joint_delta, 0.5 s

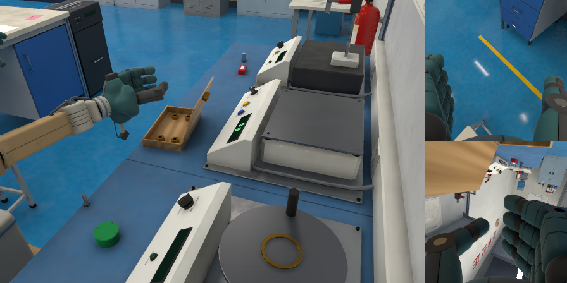R joints -19 14 99 -94 -18 12, 497 -443 984, 94 -35 -5, 33 93 -15, 22, tips 0 -26 179, 43 23 183, 14 23 183, -14 23 183, -43 23 183. L joints 6 32 98 56 -62 51, 576 297 981, 60 -42 -68, -63 -77 -8, 156, tips 0 97 180, 43 -93 183, 14 -93 183, -14 -93 183, -43 -93 183. Torso joints 670. Camera -297 -936 1426, 76 30 -58, 35 -94 -2

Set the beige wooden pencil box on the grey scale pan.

R588378471618289534506t500497502i500503501m500503501r500503501l500503501 L499501501501500500500
